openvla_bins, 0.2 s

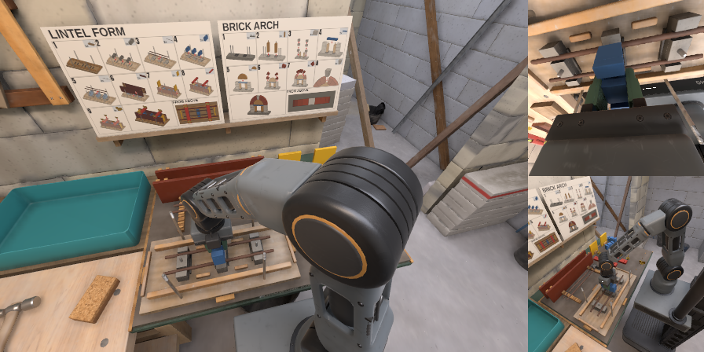R -130 186 595, 0 72 69, 98 -15 15, 30. Base. Head -12 44. Camera 677, 0 -72 -69

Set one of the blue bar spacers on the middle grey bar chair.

127 133 134 128 128 128 0 128 128 128 128 128
